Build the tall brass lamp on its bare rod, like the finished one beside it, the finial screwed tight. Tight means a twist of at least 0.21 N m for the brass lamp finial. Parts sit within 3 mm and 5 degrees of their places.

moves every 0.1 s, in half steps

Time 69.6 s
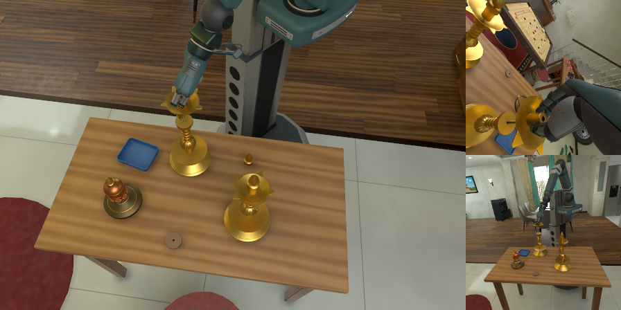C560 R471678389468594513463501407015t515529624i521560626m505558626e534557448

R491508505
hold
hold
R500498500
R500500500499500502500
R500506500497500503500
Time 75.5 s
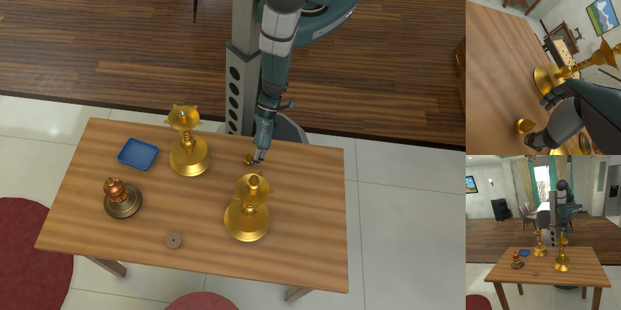C560 R525740387474597501495500400058t515510624i522584625m504583626e529602399

hold
R498508499t500505500i500495500m500495500
R496520499
R490534500500502500500t500505500i500495500m500495500
R489544501500504500500t500504500i500495500m500494500
R489546501500504500500t500504500i500495500m500494500
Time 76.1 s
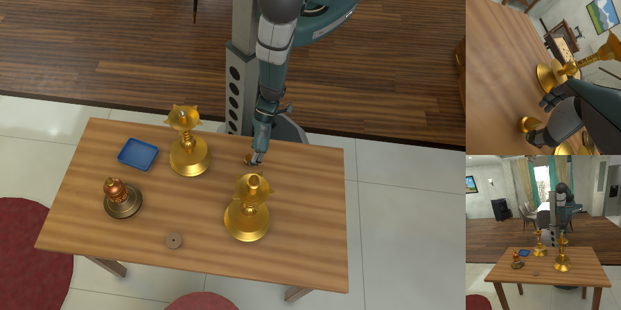C560 R523746387474597502494500400047t515515624i522578625m504577626e527608397

R489542501500504500500t500504500i500495500m500494500
R492532501t500504500i500495500m500494500
R494522501t500504500i500495500m500494500
R497512500t500504500i500495500m500494500
Rt500504500i500495500m500494500
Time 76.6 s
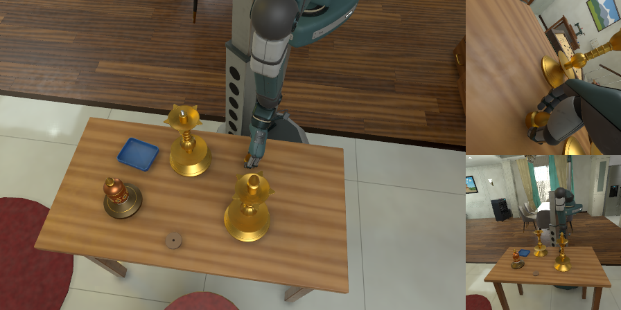C560 R521754387474597502492500400033t515521624i522570625m504568626e525616396

Rt500504500i500495500m500494500
Rt500504500i500495500m500494500
Rt500505500i500495500m500494500
Rt500505500i500495500m500494500
Rt500502500i500494500m500499499
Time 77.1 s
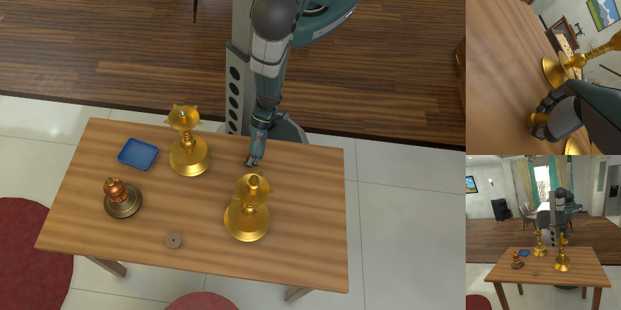C560 R521754387474597502492500400021t516526625i522564626m504560626e525616396

Rt500505499i499497499m500497498
Rt501513496i499494497m500495497
Rt502520494i499490496m500493497
Rt501521494
Rm501490496
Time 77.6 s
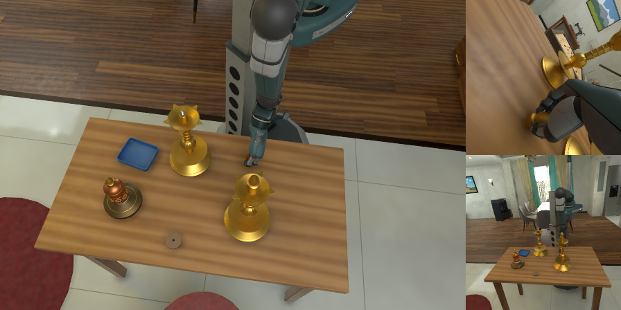C560 R521754387474597502492500400016t516528624i521560624m503560626e525616396

R498498499i500491497
R500492500
R499480502
R497456500500502500500
R491436498
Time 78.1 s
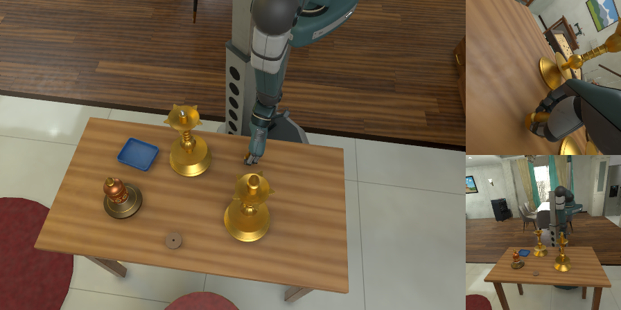C560 R521750387474597502491500400016t516529624i522560625m504561626e525612397

R481414498501504498500
R471400497503508500500
R463392498503510500500
R458392497503510500500
R454394499503510500500
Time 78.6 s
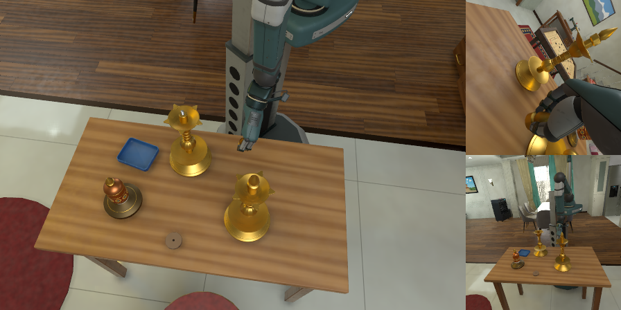C560 R514725386475597506485502401016t516529624i522560625m504561626e527584411

R452394499504510498500
R448396501504512498500
R446396502503512500500
R442400504500514500500t500517494i499491497m501488494
R437402507500516500500
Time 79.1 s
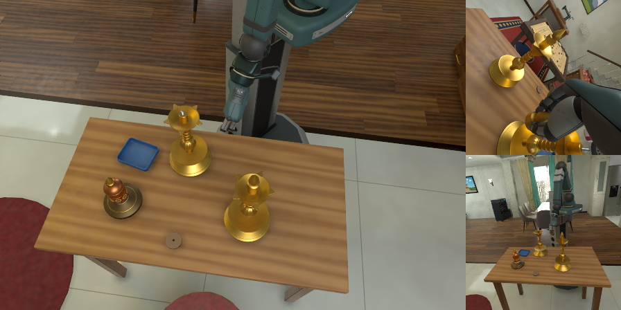C560 R502700386477597510476504403016t516529624i522560625m504561626e534562435

R429408514498520499500
R424416517497522500500
R415428518496522502500
R409442516495520503500
R414466510496516505500
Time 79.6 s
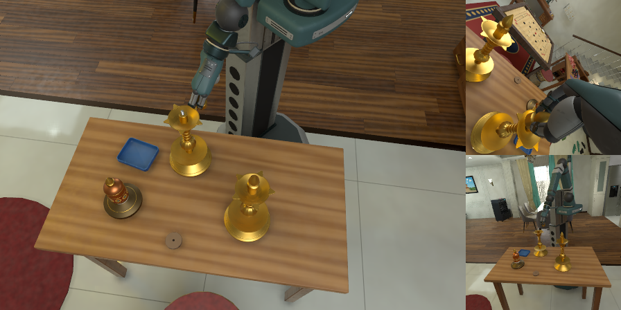C560 R481678390479597511457501410016t516529624i522560625m504561626e538555450

R426488501499510504500
R451506496
R474514497
R490510500
hold
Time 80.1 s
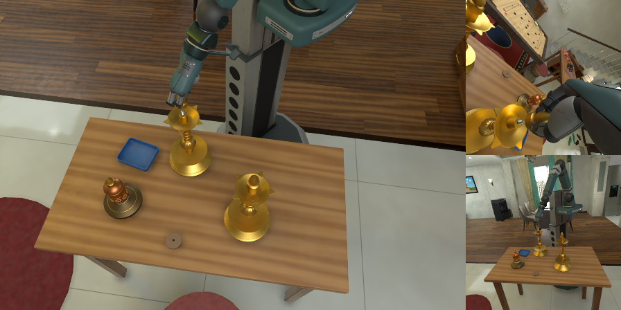C560 R470678389478597512453500412016t516529624i521560625m504561626e533558448

hold
hold
R500504500497500503500
R502508501495502503500
R500516503492504504500
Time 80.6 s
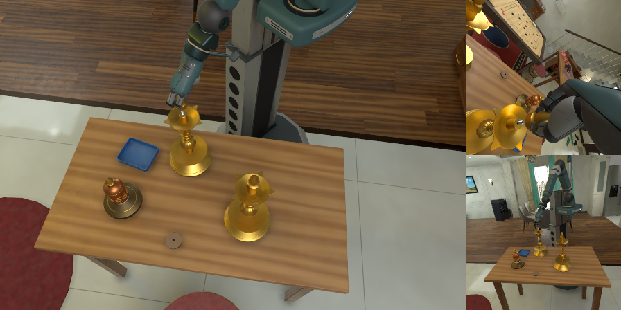C560 R470679389476597510452497412016t516529624i521560625m504561626e532558447

R500522503491506505500
R500522500492504504500
R500518500
R502516501
R502514501
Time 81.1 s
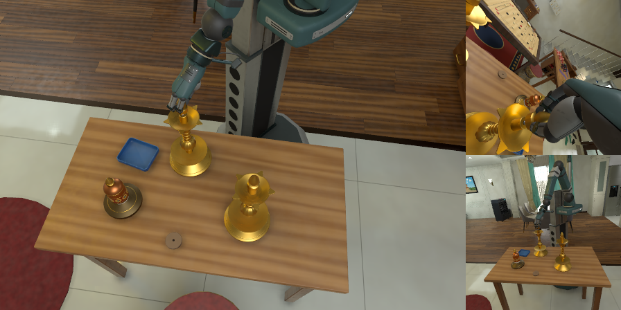C560 R470685389474596506450492414016t516529624i521560625m504561626e529560444

R500512500
R500512500
Rt499517495i499492497m500487493
hold
R502500501
hold
Rt500513497i500494499m501490496
Rt500504499i500498500m500497499
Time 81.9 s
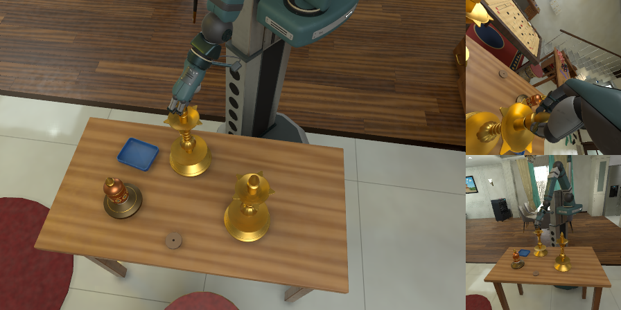C560 R470687389474596506450492414016t515529624i521560625m504560626e527561443

R500500503504496501500t500499500i500501500m500501500
R502502501512488505500t500497500i500503500m500503500
R501502498521476507500t500494500i500505500m500505500
R504502498537454512500t500486500i500515500m500516499
R505504497553432518500t500489501i500517500
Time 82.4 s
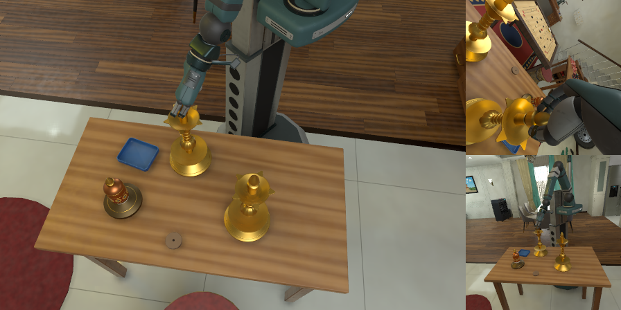C560 R470687389467593515467504406029t515523624i521567625m503568626e528561442

R507504498560414521500t500494501i500515500m501510499
R508504499563404521500i500504500m501502499
R507502504563398518500t500501500i500498500
R506502505558394514500m500499500
R505502507556392510500
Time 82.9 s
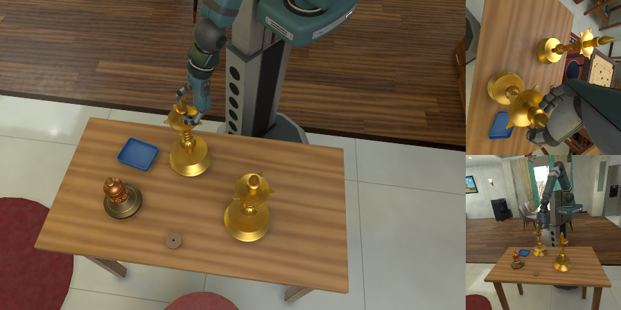C560 R471687390432572515547558433044t515517625i521577625m504577625e528562439

R501502508552390506500
R497500510548388501500
R494500511542388496500
R492498509536392491500
R491498508529402487500
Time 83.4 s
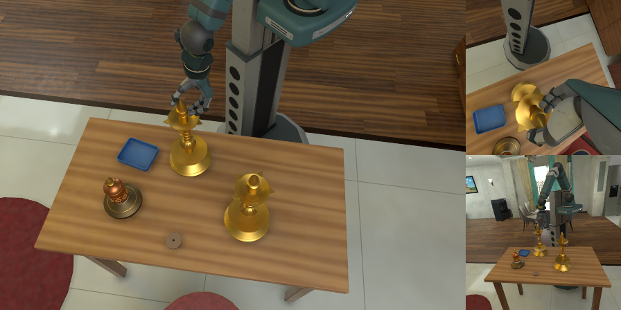C560 R470687391439575475571566523044t515517625i521576625m504576625e526564438

R492498504520428488500
R493500502510454490500
R497500500504478495500
hold
R502500501500500500500
hold
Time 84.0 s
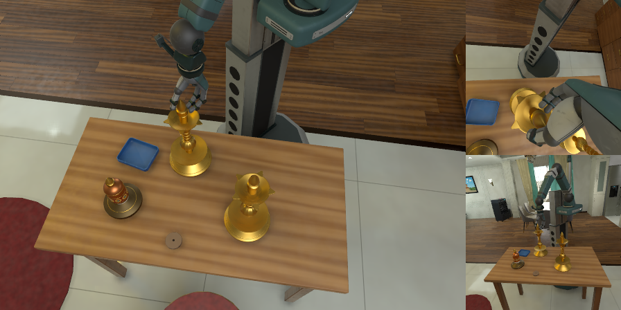C560 R470687391452580464564560548044t515517625i521576625m504576625e523566437

R500500500t500505500i500495500m500495500
hold
Rt500505500m500495500
R500500500500502500500t500505500i500496500m500495500
Rt500504500i500496500m500495500
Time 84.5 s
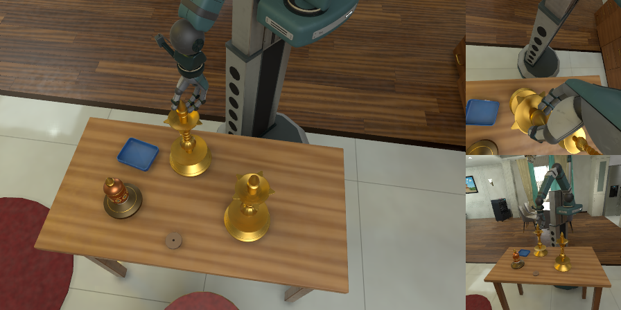C560 R470687391452580465565560547033t515522625i521571625m504571626e523566437

R500500500500504500500t499500500i500496500m500500499
R500500497500508500500t500504499i500498500m500498499
R500500497500516500500t501512497i500495498m500495498
R503500497499530502500t502517496i499491498m500493498
R504500493499556502500t502517496i499490498m500492498
